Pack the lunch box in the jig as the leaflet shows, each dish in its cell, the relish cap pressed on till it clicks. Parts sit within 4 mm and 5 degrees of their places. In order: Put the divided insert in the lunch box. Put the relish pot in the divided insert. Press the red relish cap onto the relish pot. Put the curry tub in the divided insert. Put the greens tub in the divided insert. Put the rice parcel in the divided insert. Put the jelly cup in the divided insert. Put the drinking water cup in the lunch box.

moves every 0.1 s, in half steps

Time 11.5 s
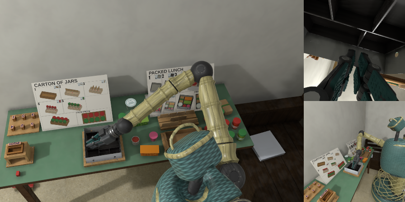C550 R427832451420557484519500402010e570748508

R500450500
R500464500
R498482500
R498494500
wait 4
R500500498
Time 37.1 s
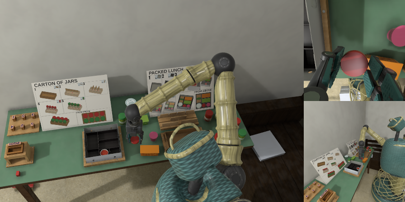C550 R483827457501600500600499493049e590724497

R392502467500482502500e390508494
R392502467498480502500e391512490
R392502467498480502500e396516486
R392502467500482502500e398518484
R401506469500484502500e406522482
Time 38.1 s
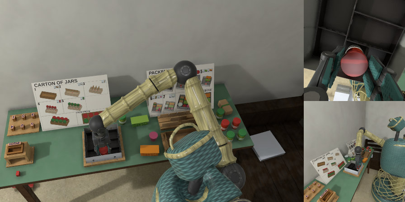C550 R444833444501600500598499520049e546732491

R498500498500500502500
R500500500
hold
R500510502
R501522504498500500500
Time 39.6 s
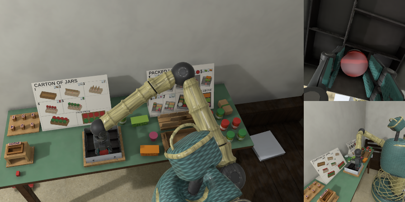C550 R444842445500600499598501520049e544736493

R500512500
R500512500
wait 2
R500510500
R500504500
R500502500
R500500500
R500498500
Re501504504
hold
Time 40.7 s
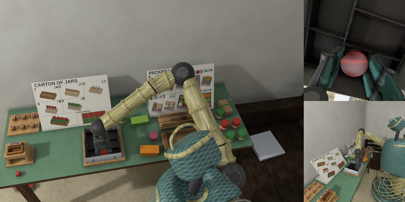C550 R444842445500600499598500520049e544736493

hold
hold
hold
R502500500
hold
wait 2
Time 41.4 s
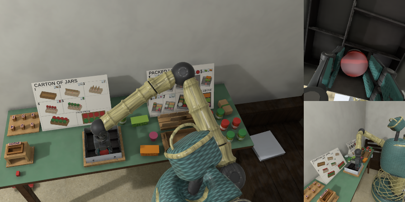C550 R444842445500600499598501520049e544737493

R500500498500500500510
R500500498500500500509
hold
hold
R500496500
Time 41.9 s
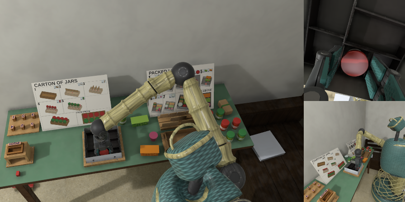C550 R444842445500600499598501520058e544737493

R500486500
R500474500
R500458500e514486497
R500450500e516484496
R500454500e513484495
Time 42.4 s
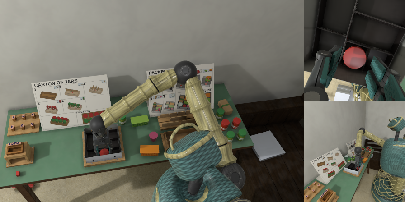C550 R444833445500600499598501520058e547733492

R500468500
R500486500
hold
hold
hold
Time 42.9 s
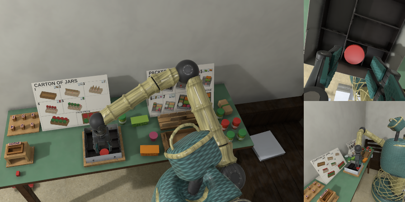C550 R444829445500600499598501520058e548731491

R512488499500488500500
R529478502500472500503
R555484506500462500500e551506525
R577496507500456500506e568516536
R590500508500452498500e578518538
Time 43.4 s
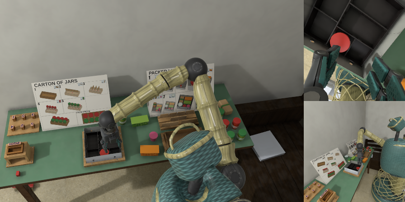C550 R458826446500600500587501549064e559732497

R594500508500448498503e582518535
R596500507500448500500e587518532
R598502507500448500500e591522529
R598502509500446498500e592526526
R596500509500448498503e593526522
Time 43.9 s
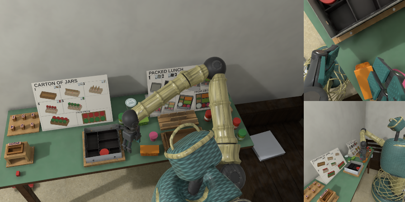C550 R485826449499600500552500586069e584738505

R596500507500448498500e594526518
R596502507500448498500e593530514
R588508507500448498500e587534511
R573514506500452498500e572534509
R546524504500462498500e543532509
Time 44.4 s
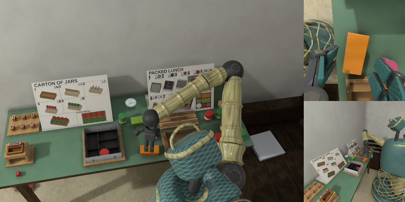C550 R508829451499600500507500600070e609747509

R521528501500474498503e514526509
R506520499500486498500
hold
hold
hold
hold
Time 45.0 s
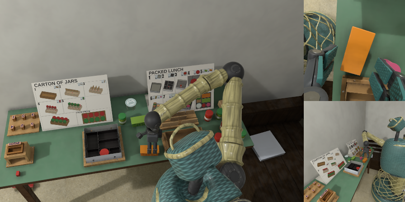C550 R509832451500600500498500600073e611750510

hold
R494512501
R490524502
R488530501
R492528500e481516508
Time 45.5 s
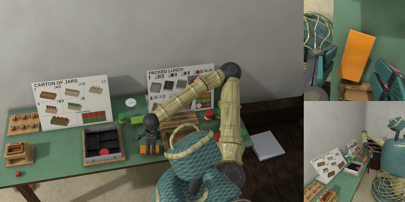C550 R507837451500600500498500600073e608752511

R494524499e488516509
R498518498e493510504
R500510498e496506501
R500502500
hold
R500500500500500500467
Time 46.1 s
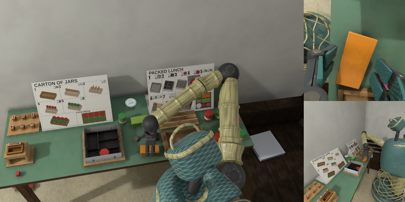C550 R507840451500600500498500600073e606754513

hold
hold
hold
hold
hold
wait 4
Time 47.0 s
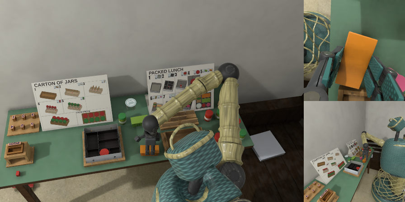C550 R507840451500600500498500600051e606754513

R500478500
R500452500
R498424498e517464484
R492408500e514462482
R466422512504498499500e484464485
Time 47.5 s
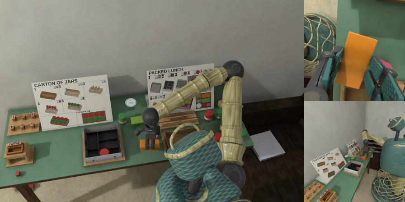C550 R506823452500600500497500600051e610747509

R433446523506494501500e451472491
R407474533508492500500e423482497
R396490538509492502500e411488497
R392498539509492502500e409494498
R390498539511492504500e408498494
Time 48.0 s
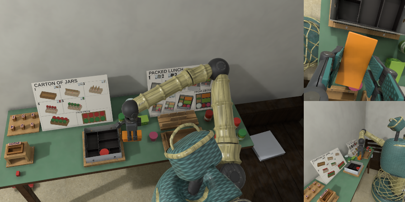C550 R479818461500600507490493599051e590742508

R390500539511492504500e410500492
R392500541511490504500e413502489
R392498541511490504500e415502486
R396502538511492502500e416506484
R418524529509494502500e432516491
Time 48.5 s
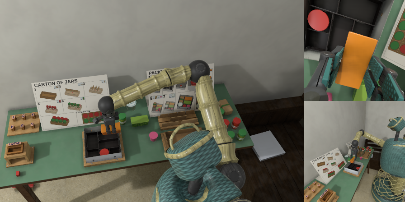C550 R450818472498599516482484597051e565743504

R447548518505496503500e455526500
R476552512503498503500e476522503
R495542503e491518506
R500524498e497512505
hold
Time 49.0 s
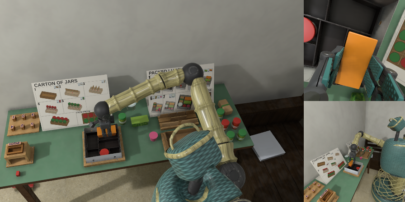C550 R445829473497598517481483597051e558749505

R500500500
hold
R502500500
R502514502502500498500
R503530503
R500536502e493520506
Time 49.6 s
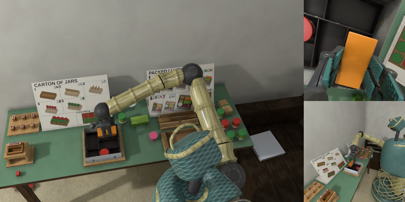C550 R446832474498598518481482597051e557749505

R502532500e495522507
R502524500
R500516500
hold
R500502498
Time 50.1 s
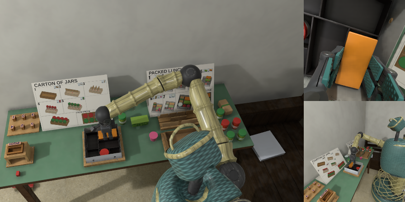C550 R446839474498598518481482597051e556753506

hold
hold
R500498500500500500510
hold
hold
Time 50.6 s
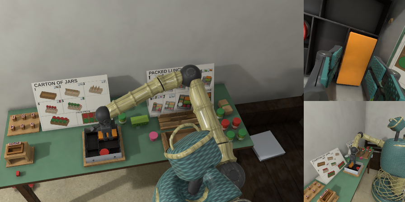C550 R446839474497598518481482597061e556753506

hold
R500500500500500500485
hold
hold
hold
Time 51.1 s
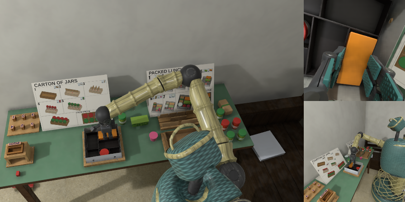C550 R446839474497598518481482597046e556753506

hold
R498500502
R497498507
hold
hold
R500492498
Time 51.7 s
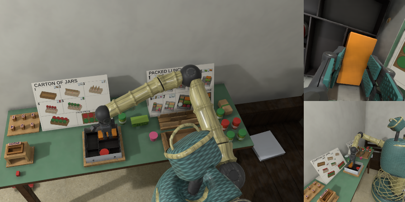C550 R446838475497598518481482597046e556753506

R501482496
R501468494e503488497
R500458492e505484495
R501458494e505480493
R501466494e503484493
